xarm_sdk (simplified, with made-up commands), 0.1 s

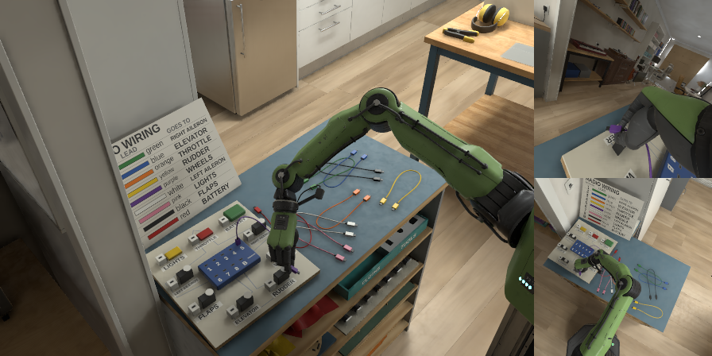R 463 -399 946, 6 29 -96, 67 69 25, 2, tips 15 34 124, 16 58 125, 7 44 66, -10 41 59. Base. Camera 824 313 1941, -30 -69 -66, -90 44 -4
arm.set_servo_cartesian([462.6, -399.2, 946.1, 165.3, -8.7, 138.1])
arm.set_gripper_position(20)
arm.move_thumb(15.2, 33.7, 124.4)
arm.move_index(16.1, 57.9, 124.8)
arm.move_middle(6.7, 44.1, 65.7)
arm.move_ring(-9.8, 41.1, 59.1)
base.move(0.0, 0.0, 0.0)

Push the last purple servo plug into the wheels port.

arm.set_servo_cartesian([462.0, -398.8, 947.3, 165.2, -9.1, 138.5])
arm.set_gripper_position(0)
arm.move_thumb(15.2, 38.8, 122.3)
arm.move_index(16.7, 53.5, 123.4)
arm.move_middle(6.6, 44.0, 65.4)
arm.move_ring(-9.7, 41.2, 59.0)
base.move(0.1, 0.0, 0.0)
